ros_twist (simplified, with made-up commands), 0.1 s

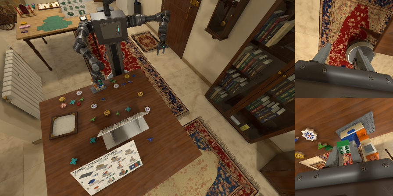R 576 -263 137, -34 1 -94, -3 -100 0, 30. L 407 500 211, 0 0 -100, 14 -99 0, 70. Base. Camera 1540 -151 1156, -50 23 -83, 36 93 5

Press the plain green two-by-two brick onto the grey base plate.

right_twist: {linear: {x: 0.035, y: -0.122, z: -0.027}, angular: {x: 0.00, y: 0.02, z: -1.24}}
right_gripper: {position: 0.000}
left_twist: {linear: {x: 0.000, y: 0.000, z: 0.000}, angular: {x: 0.00, y: 0.00, z: 0.00}}
left_gripper: {position: 0.070}
cmd_vel: {linear: {x: 0.000, y: 0.000}, angular: {z: 0.00}}
